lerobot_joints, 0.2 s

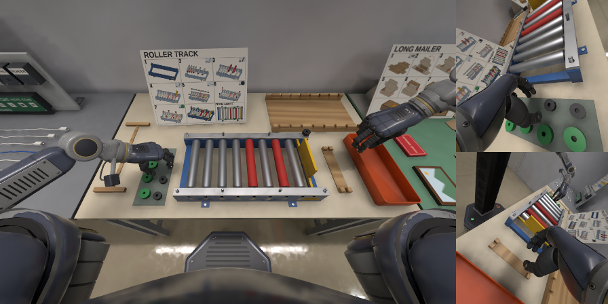R joints 76 90 -83 66 123 -108 -103, 396 -433 152, 0 0 -100, -18 98 0, 26, tips 15 26 125, 24 67 125, 6 68 125, -10 41 66, -21 40 59. L joints 88 83 -103 116 99 -50 -37, 371 240 48, 1 0 -100, -53 85 0, 42, tips 15 -18 124, 24 -75 125, 7 -75 125, -10 -41 66, -21 -39 59. Torso joints 507. Base. Head 0 56. Camera 103 0 556, 56 0 -83, 0 -100 0
{"right_j1.pos": 76.2, "right_j2.pos": 90.0, "right_j3.pos": -82.9, "right_j4.pos": 65.7, "right_j5.pos": 123.3, "right_j6.pos": -107.6, "right_j7.pos": -103.1, "right_grip.pos": 27, "right_thumb_x.pos": 15.3, "right_thumb_y.pos": 26.1, "right_thumb_z.pos": 124.5, "right_index_x.pos": 23.8, "right_index_y.pos": 66.8, "right_index_z.pos": 125.2, "right_middle_x.pos": 6.1, "right_middle_y.pos": 67.6, "right_middle_z.pos": 125.3, "right_ring_x.pos": -9.9, "right_ring_y.pos": 40.5, "right_ring_z.pos": 65.8, "right_little_x.pos": -21.1, "right_little_y.pos": 39.5, "right_little_z.pos": 59.2, "left_j1.pos": 87.6, "left_j2.pos": 83.0, "left_j3.pos": -102.9, "left_j4.pos": 115.9, "left_j5.pos": 99.3, "left_j6.pos": -49.7, "left_j7.pos": -37.2, "left_grip.pos": 43, "left_thumb_x.pos": 15.1, "left_thumb_y.pos": -18.2, "left_thumb_z.pos": 124.1, "left_index_x.pos": 23.6, "left_index_y.pos": -74.8, "left_index_z.pos": 125.2, "left_middle_x.pos": 6.5, "left_middle_y.pos": -75.0, "left_middle_z.pos": 125.3, "left_ring_x.pos": -10.2, "left_ring_y.pos": -40.5, "left_ring_z.pos": 66.4, "left_little_x.pos": -21.2, "left_little_y.pos": -39.4, "left_little_z.pos": 59.5, "t1.pos": 507.1, "forward.pos": 0.0, "left.pos": 0.0, "turn_left.pos": 0.0, "pan.pos": 0.0, "tilt.pos": 56.1}

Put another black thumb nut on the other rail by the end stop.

{"right_j1.pos": 76.1, "right_j2.pos": 90.2, "right_j3.pos": -82.8, "right_j4.pos": 65.7, "right_j5.pos": 123.4, "right_j6.pos": -107.7, "right_j7.pos": -103.0, "right_grip.pos": 27, "right_thumb_x.pos": 15.4, "right_thumb_y.pos": 26.1, "right_thumb_z.pos": 124.5, "right_index_x.pos": 23.8, "right_index_y.pos": 66.9, "right_index_z.pos": 125.2, "right_middle_x.pos": 6.1, "right_middle_y.pos": 67.6, "right_middle_z.pos": 125.2, "right_ring_x.pos": -9.9, "right_ring_y.pos": 40.5, "right_ring_z.pos": 65.9, "right_little_x.pos": -21.7, "right_little_y.pos": 39.6, "right_little_z.pos": 58.5, "left_j1.pos": 89.4, "left_j2.pos": 83.0, "left_j3.pos": -102.4, "left_j4.pos": 116.5, "left_j5.pos": 104.7, "left_j6.pos": -54.2, "left_j7.pos": -48.1, "left_grip.pos": 44, "left_thumb_x.pos": 14.4, "left_thumb_y.pos": -17.9, "left_thumb_z.pos": 124.2, "left_index_x.pos": 23.6, "left_index_y.pos": -74.3, "left_index_z.pos": 125.1, "left_middle_x.pos": 6.5, "left_middle_y.pos": -75.0, "left_middle_z.pos": 125.3, "left_ring_x.pos": -10.3, "left_ring_y.pos": -40.5, "left_ring_z.pos": 66.4, "left_little_x.pos": -20.8, "left_little_y.pos": -39.4, "left_little_z.pos": 59.6, "t1.pos": 505.6, "forward.pos": 0.1, "left.pos": -0.1, "turn_left.pos": 0.0, "pan.pos": 0.1, "tilt.pos": 56.0}
